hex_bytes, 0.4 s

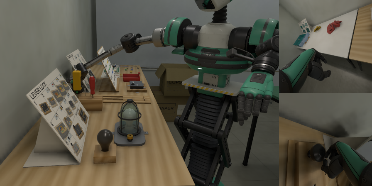R -391 455 1376, 18 94 30, -78 -5 62, 0, tips 17 35 106, 19 54 108, 6 43 73, -10 40 65, -21 39 59. L 310 248 566, 0 100 0, 62 0 79, 15, tips 15 -26 125, 15 -68 126, 6 -43 74, -10 -40 66, -21 -39 59. Base. Camera 488, 1 31 95, 100 -4 0

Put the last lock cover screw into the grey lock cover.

70883057E800800800FF68028207FA8017EE7FD8018017D18017F57D08118057D4800800800800800800D6E800800800800800800800800800800800800800800800800800800
